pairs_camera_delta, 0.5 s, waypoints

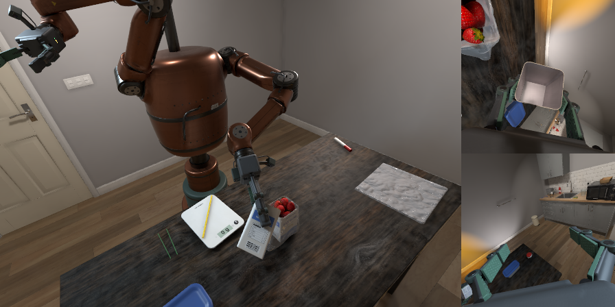R -565 -208 561, -5 79 -61, -99 4 12, 138. L 89 186 613, 23 90 -38, -3 -38 -92, 76. Camera 715, -10 -82 -56

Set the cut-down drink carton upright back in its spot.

R: position x=+0 y=+0 z=+0 | L: position x=-45 y=+23 z=+1 rotation rx=+20.4 ry=+28.5 rz=-10.9 grip=-6
